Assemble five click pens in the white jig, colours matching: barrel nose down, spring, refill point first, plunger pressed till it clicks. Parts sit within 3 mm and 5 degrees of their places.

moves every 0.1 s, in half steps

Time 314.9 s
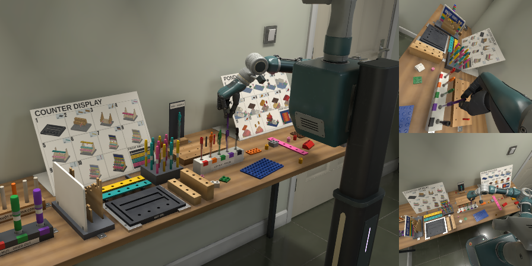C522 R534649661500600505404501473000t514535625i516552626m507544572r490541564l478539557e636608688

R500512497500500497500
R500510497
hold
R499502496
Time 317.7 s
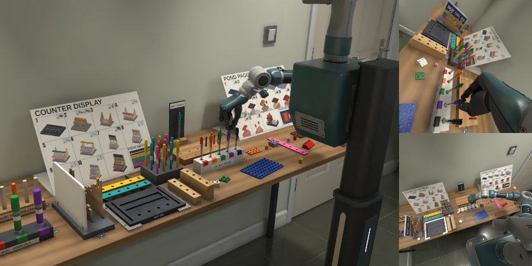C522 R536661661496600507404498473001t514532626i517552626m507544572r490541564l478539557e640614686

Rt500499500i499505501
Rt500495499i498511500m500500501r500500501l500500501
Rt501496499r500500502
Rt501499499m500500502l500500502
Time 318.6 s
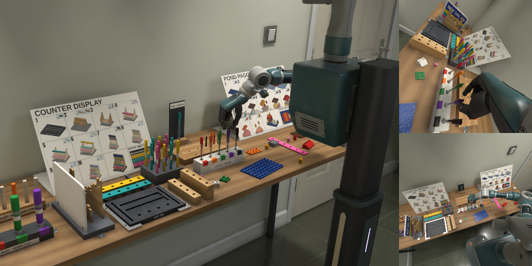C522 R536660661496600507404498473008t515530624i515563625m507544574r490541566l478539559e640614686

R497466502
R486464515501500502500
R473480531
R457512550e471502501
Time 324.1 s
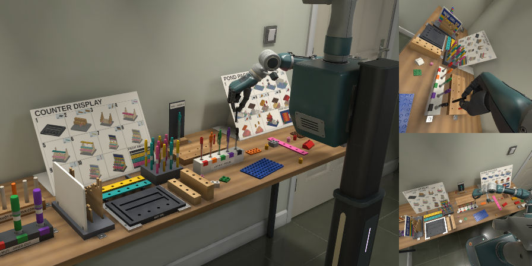C522 R544645669493599508404495474000t515537624i516556625m506544572r490541564l479539558e650605687

R504508495
R507518495499500498500
R508522494
R507520495499500498500
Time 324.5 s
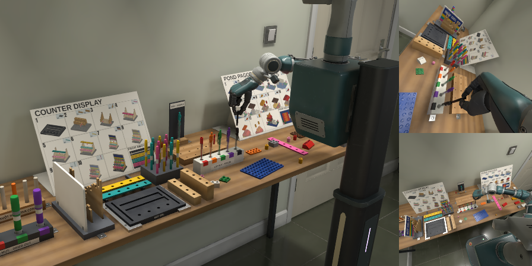C522 R545649668494600507404496474000t515537624i516556625m506544572r490541564l479539558e651607686

R505514497
R500510497
R500510497
R499508496
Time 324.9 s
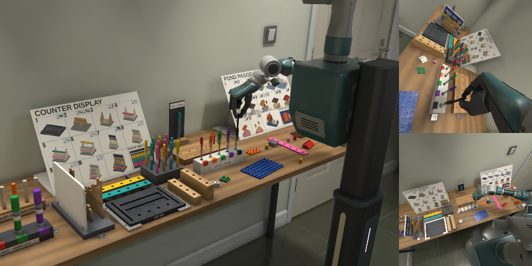C522 R546651668494600507404496474000t515537624i516556625m506544572r490541564l479539558e652608686

R500504497
hold
hold
hold
R498512497
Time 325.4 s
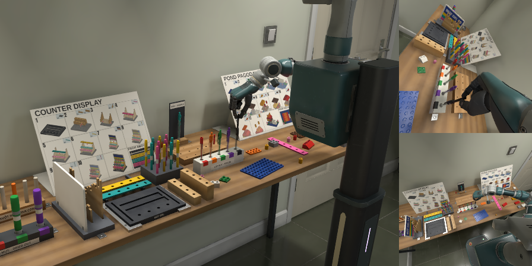C522 R546652668494600507404496474000t515537624i516556625m506544572r490541564l479539558e652608686

R498524497
R499528496
R499528496
R499528496501500502500
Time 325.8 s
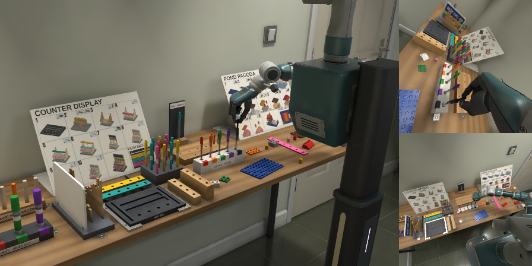C522 R546657668494600507404496474000t515537624i516556625m506544572r490541564l479539558e652610685

R499524496
R499514496
hold
hold
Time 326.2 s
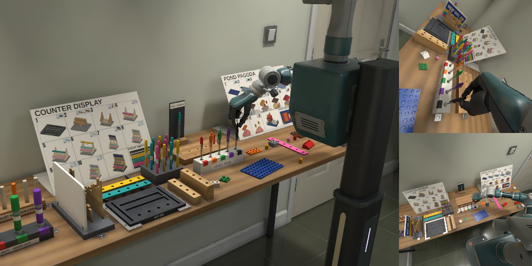C522 R545661668493600507404495474000t515537624i516556625m506544572r490541564l479539558e652612685

hold
Rt500501500i500499500
Rt500501500i500499500
Rt500499500i500501500
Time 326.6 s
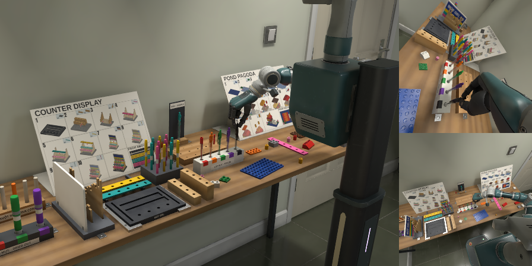C522 R545661668493600507404495474000t515537625i516557626m506544572r490541564l479539558e652612685

Rt500498500i500502500
Rt500497500i500503500
Rt500496500i499503500
Rt500496500i499504500m500500501r500500501l500500501
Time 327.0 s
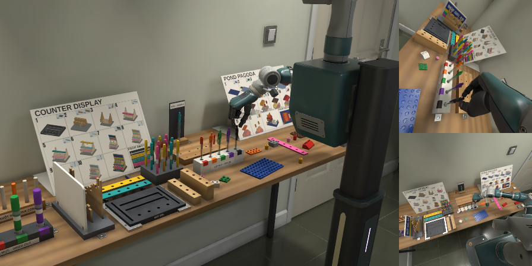C522 R545661668493600507404495474003t515534624i516559625m506544572r490541564l479539558e652612685

Rt500497500m500500502r500500502
hold
hold
R500490497i500501500
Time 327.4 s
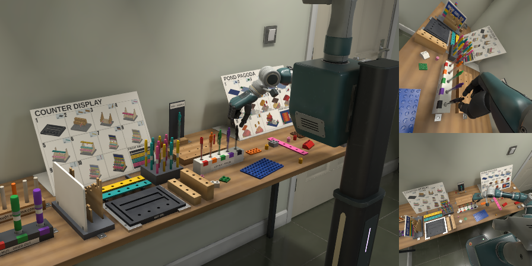C522 R545661668493600507404495474007t515531624i515562625m507544574r490541565l479539559e652612685

R499474498
R492468506
R481474518
R467496536
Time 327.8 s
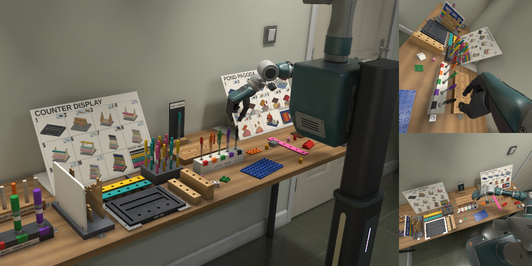C522 R543655671493600507404495473007t515531624i515562625m507544574r490541565l479539559e650610686

R452518556e457506506
R443538565e449512504
R443548565
R448556559
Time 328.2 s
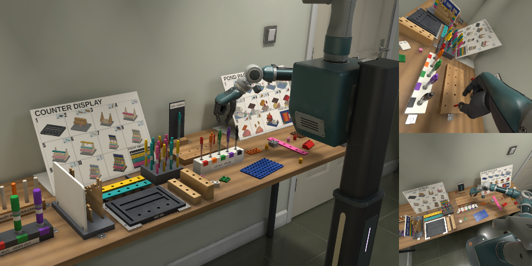C522 R530664686493600507404495473007t515531624i515562625m507544574r490541565l479539559e639613686

R456562553
R468560537
R481550521500500500500
R491532509
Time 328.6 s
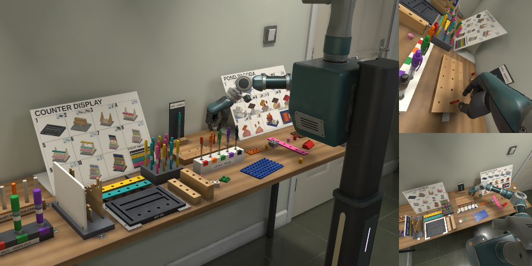C522 R524676693494600506404496473007t515531624i515562625m507544574r490541565l479539559e630619685

hold
hold
hold
hold
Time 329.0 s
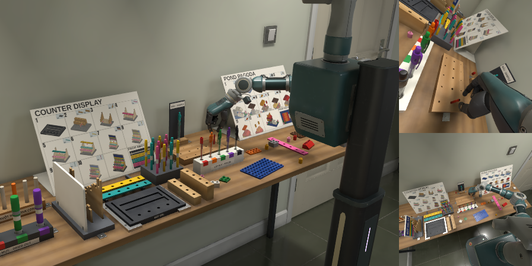C522 R524677693493600506404495473007t515531624i515562625m507544574r490541565l479539559e630620685

R500510497503500500500
R499520496
R501522494
R500520497
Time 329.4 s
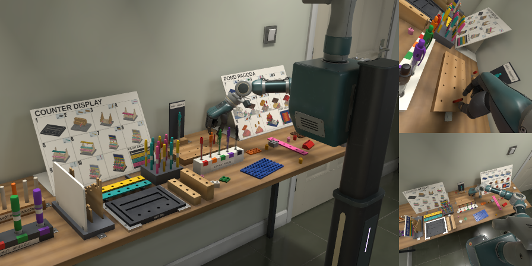C522 R524681693493599507404495473007t515531624i515562625m507544574r490541565l479539559e630621684

R500518497
R500516497
hold
R500502497
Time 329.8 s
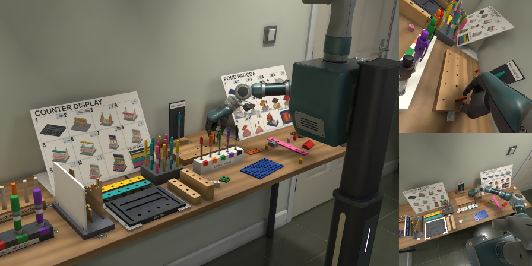C522 R524684693493599507404495473007t515531624i515562625m507544574r490541565l479539559e629623683

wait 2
Rt500506500i500495500
hold
Ri501495500
Rt501505500i501494500
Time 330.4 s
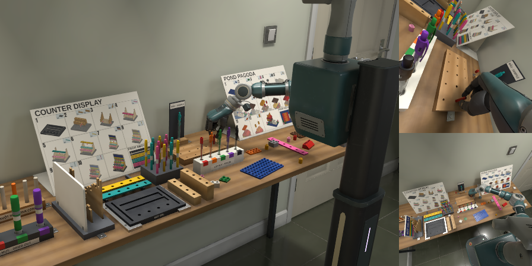C522 R524684693493599507404495473000t515537625i516557626m506544574r490541565l479539559e629623683

Rt500505500
Rt500501499i500498499
Rt500502499i500497499m500500499r500500499
Rl500500499
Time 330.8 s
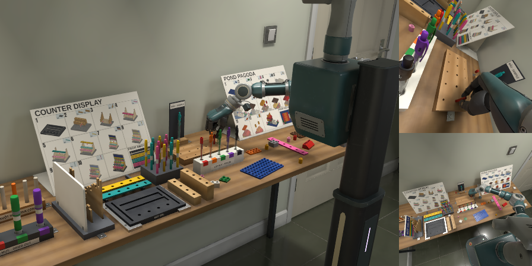C522 R524683693493599507404495473000t515537625i516556626m507544573r490541565l479539559e629623683

Rm500500498
Rt501502499r500500499
hold
hold
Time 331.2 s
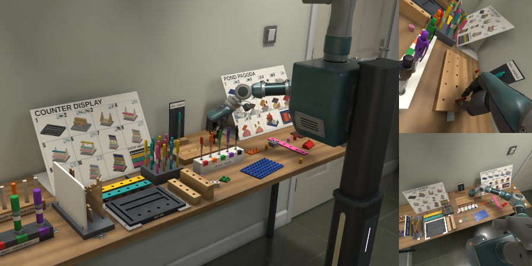C522 R524683693493599507404495473000t515537624i516556626m507544572r490541564l478539558e629623683

R500484497
R499468496e500482507
R496456488
R493452476
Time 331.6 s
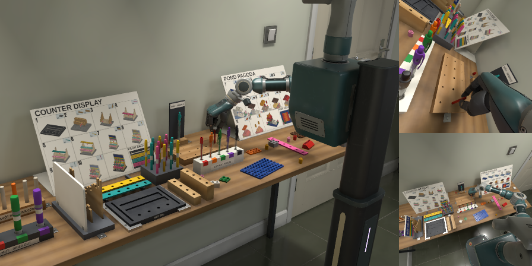C522 R524677692493599508404495473000t515537624i516556626m507544572r490541564l478539558e630620685

R485444454
R480436433501500502500
R477434418
R476436414
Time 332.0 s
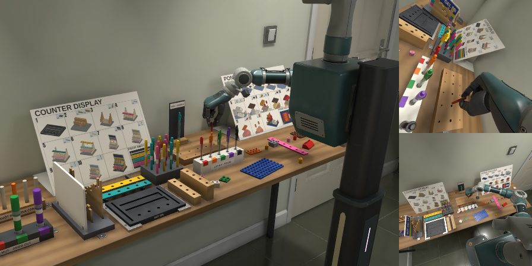C522 R520663678492599508404495473000t515537624i516556626m507544572r490541564l478539558e628615686

R474440411e471478504
R474444411e462476502
R474446408e456476500
R473448406
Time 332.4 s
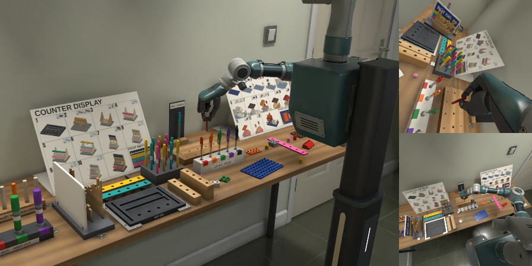C522 R514651659493599508404495473000t515537624i516556626m507544572r490541564l478539558e620610686

R474454408
R476462414500500503500
R482478432
R487496453500500500500
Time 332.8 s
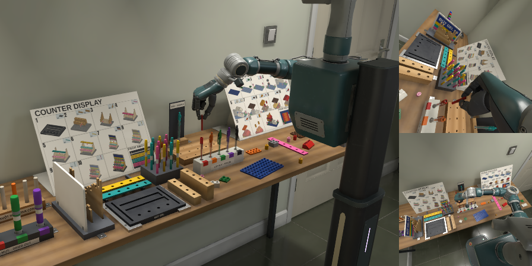C522 R510645643492599509404494473000t515537624i516556626m507544572r490541564l478539558e610608684

R493504476
hold
hold
hold
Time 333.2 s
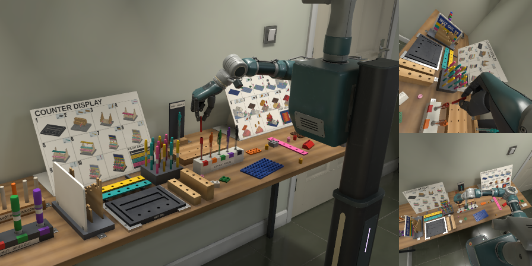C522 R509646641492599509404495473000t515537624i516556626m507544572r490541564l478539558e608609684

R502512496498500501500
R505524497496500501500
R505524497496500501500
R502518496
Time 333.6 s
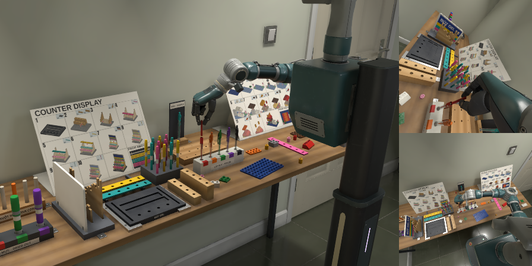C522 R510650641491599506404493474000t515537624i516556626m507544572r490541564l478539558e609611684

R502514496
R500512497
hold
hold
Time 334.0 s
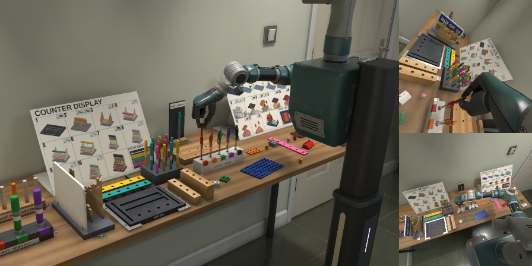C522 R510652641491599506404493474000t515537624i516556626m507544572r490541564l478539558e610613683

hold
R502512496500500503500
R505524497501500504500
R506528498501500504500
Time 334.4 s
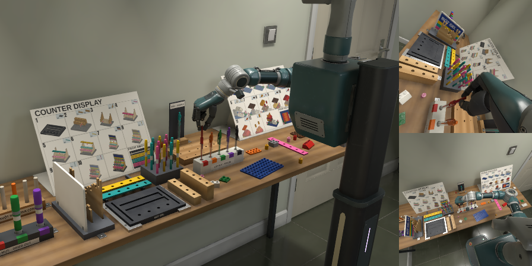C522 R511655641489599506404491474000t515537624i516556626m507544572r490541564l478539558e611615683

R505528497501500504500
R505528494501500504500
R505524497502500503500
R503514498
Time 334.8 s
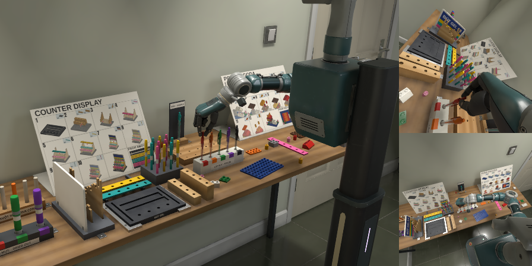C522 R512661641487599506404489473000t515537624i516556626m507544572r490541564l478539558e614619683

R500506497501500502500
hold
hold
R500498497t499502500i500499499l500500499
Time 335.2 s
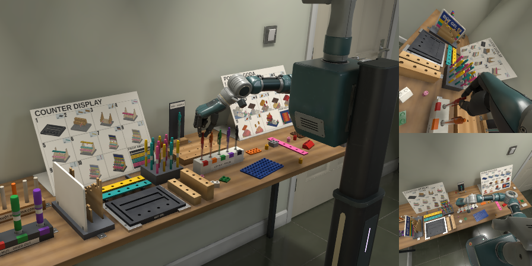C522 R512661640486599507404488473000t515537624i516556626m507544572r490541564l478539558e614620682

Rt500501500l500500499
Rt500499500i500501500l500500501
Rl500500501
Rt501498500i500502500
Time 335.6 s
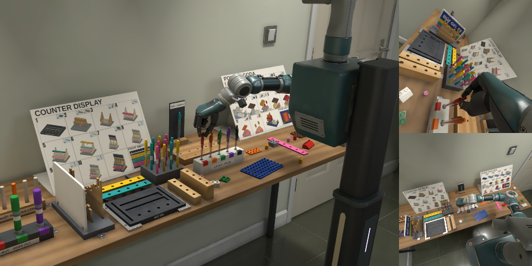C522 R512661640486599507404488473000t515536624i516557626m507544572r490541564l478539558e614620682

Rt501497500i500503500
Rt500494500i499507500
Rt500496500m500500501r500500501
Rm500500502r500500502l501500501
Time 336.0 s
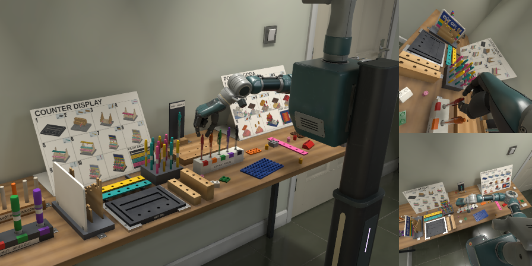C522 R512661640486599507404488473008t515531624i515563626m507544573r490541564l478539558e614619682

Ri500501500
R500498497
R499486498
R499472498e497478507
R499466496
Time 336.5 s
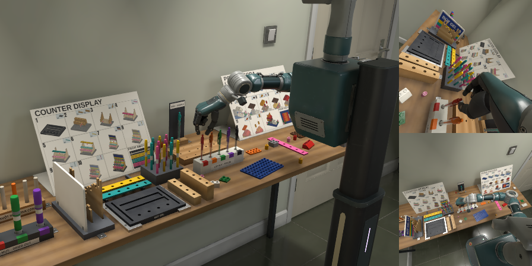C522 R512658641486599507404488473008t515531624i515563626m507544574r490541566l479539559e614617683

R500470497
R500482497
hold
hold
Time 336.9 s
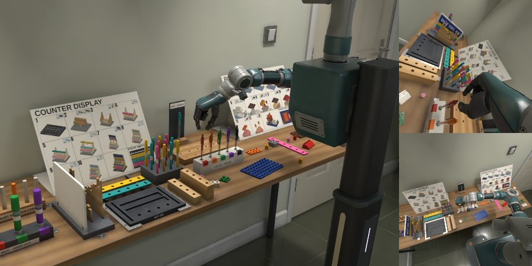C522 R512654641486599507404488473008t515531624i515563626m507544574r490541566l479539559e614615684

hold
Rt504502500i500503500m500499501
Rt527514497i499525500m499502518r500499507l500500502
Rt545531484i502552492m497527545r498507532l500499513
Rt544547468i506564478m496579543r494547553l493521540
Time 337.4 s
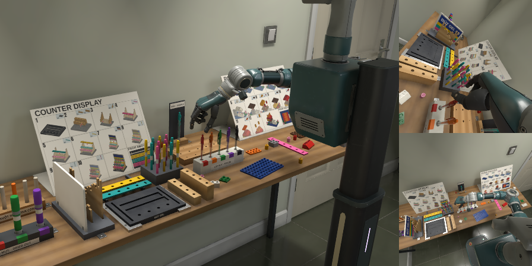C522 R512654641486599507404488473014t554552616i516603623m504558611r490542590l479538569e614615684

Rt519553458i510549476m499604505r491592531l481564536
Rt496544463i509523484r493589499l480580509
Rt487525480i505509492r499551481l489555488
Rt491508495i501499501m501506495l499515492
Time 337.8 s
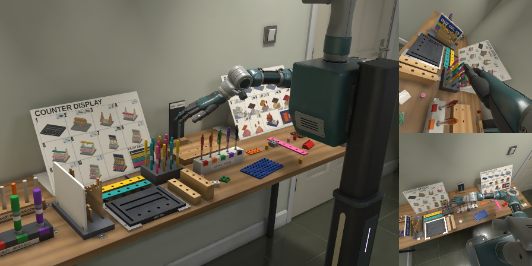C522 R512654641486599507404488473028t559602574i526639601m504651604r482638604l460616592e614615684

Rt497494506i494478517m500484512r502494504l501502498
Rt495479512i491445527m499430520r503454517l501484508
Rt485466512i493423519m501401487r506413497l510443506
Rt473457502i498434504m503421458r506418459l516427479
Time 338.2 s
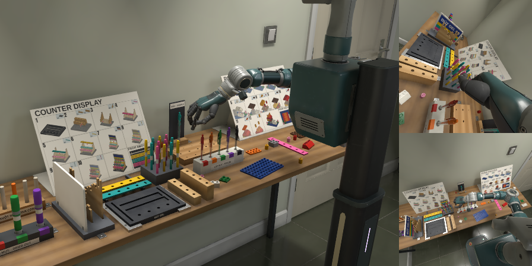C522 R512654641486599507404488473000t546576588i516572629m504560610r488565612l467573603e614615684

Rt474464495i501463496m503466457r504454451l513447462
Rt482477494m501493481l509482467
Rt489488497i500497499m500498493
Rt497497498i500498500m500500495r500500494l501500494
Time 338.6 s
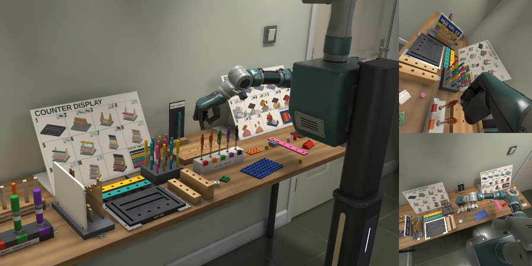C522 R512654641486599507404488473000t523546582i517549625m506543577r490540570l478538564e614615684

R500500497497498502500t497498498m500500496l500501496
R499500498492494503500l500501497
R500500503487488506500
R501500504481482511500
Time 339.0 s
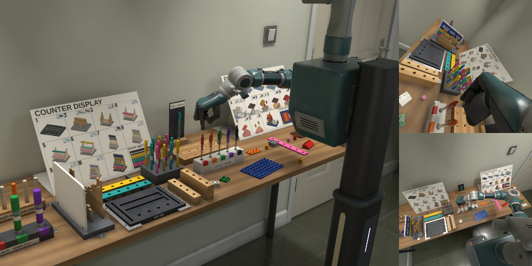C522 R511654641482598498407483468000t521545580i517548625m506544574r490540566l478539560e616616684

R501502504478480513500
R501504504476480512500
R501504504481482511500
R500504503486486508500
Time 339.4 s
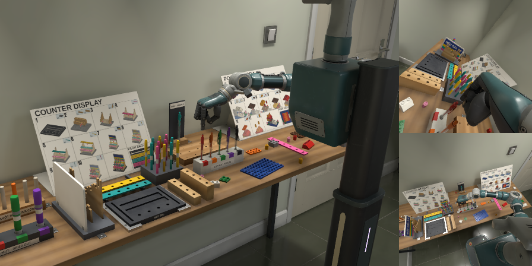C522 R511655642475595480414469460000t521545580i517548625m506544574r490540566l478539560e622619684

R500502500491492504500
hold
hold
hold
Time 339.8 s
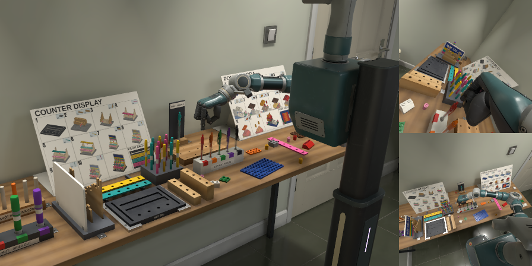C522 R511655642475594476415467459000t521545580i517548625m506544574r490540566l478539560e622621683

R501514494503500500500
R500524493
R500522493
R499516496
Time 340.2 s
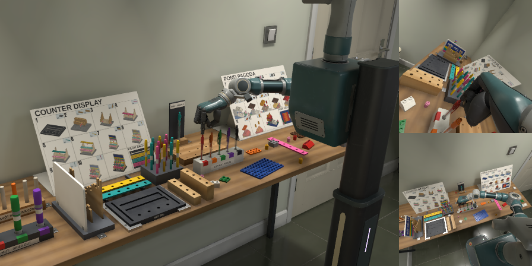C522 R511659641475594477415467458000t521545580i517548625m506544574r490540566l478539560e623623683

R500512497
R500510497
R500510497
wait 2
R500506497
